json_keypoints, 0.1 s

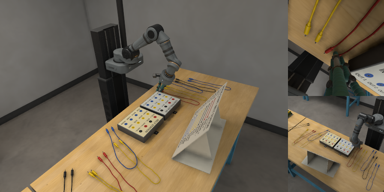R 442 -42 19, -46 7 -88, 87 -14 -47, 14. Base. Camera 1135 -1095 832, -52 65 -56, 80 59 -5
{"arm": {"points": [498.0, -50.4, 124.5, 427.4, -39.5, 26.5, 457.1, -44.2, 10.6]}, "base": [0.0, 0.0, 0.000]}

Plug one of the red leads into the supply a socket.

{"arm": {"points": [497.0, -50.5, 125.7, 432.5, -40.8, 24.4, 450.0, -43.6, 15.0]}, "base": [0.0, -0.1, 0.000]}
